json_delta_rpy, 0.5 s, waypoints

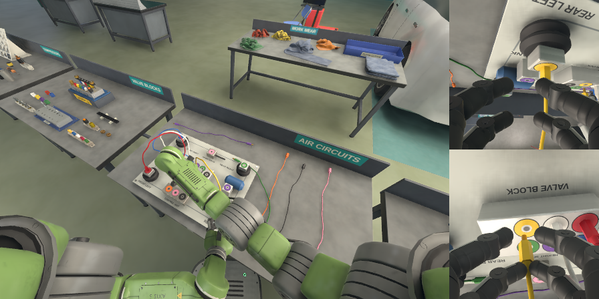R 517 161 115, 37 -17 -92, 50 86 4, 19, tips 19 -17 147, 18 18 147, -18 12 147, -18 -5 144. L 290 15 139, 79 -10 -60, 13 99 1, 19, tips 18 18 147, 18 -18 147, -18 -18 146, -18 18 146. Base. Camera 109 4 803, 63 2 -78, 3 -100 0

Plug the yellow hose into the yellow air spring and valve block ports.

{"right": {"position": {"x": -0.2, "y": 3.1, "z": -1.3}, "rotation": {"roll": 1.7, "pitch": 0.6, "yaw": 0.0}, "index": {"index_x": 0.0, "index_y": -0.1, "index_z": 0.0}, "middle": {"middle_x": 0.0, "middle_y": -13.1, "middle_z": -5.3}, "ring": {"ring_x": 0.0, "ring_y": 15.5, "ring_z": -8.4}}, "left": {"position": {"x": -0.1, "y": 0.5, "z": -0.6}, "rotation": {"roll": 0.0, "pitch": 0.2, "yaw": 0.0}, "thumb": {"thumb_x": 0.0, "thumb_y": 0.2, "thumb_z": 0.3}, "index": {"index_x": 0.0, "index_y": -0.1, "index_z": 0.0}, "middle": {"middle_x": 0.0, "middle_y": 0.1, "middle_z": 0.0}, "ring": {"ring_x": 0.0, "ring_y": 0.4, "ring_z": 0.1}}, "base": {"forward": -0.1, "left": -0.1, "turn_left": 0.0}}
